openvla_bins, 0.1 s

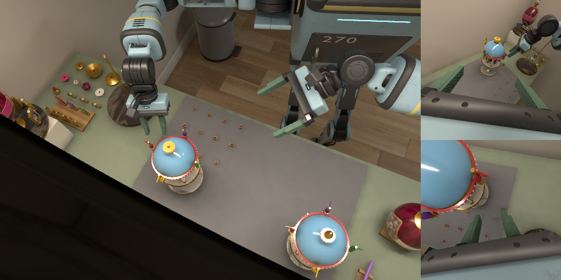R -167 -30 992, 9 73 68, -99 3 11, 41. L 147 -67 793, -79 43 43, -24 -87 43, 110. Base. Camera 1051, -9 -41 -91

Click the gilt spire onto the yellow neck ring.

124 135 145 134 123 119 96 128 128 128 128 128 128 255 128 128 128
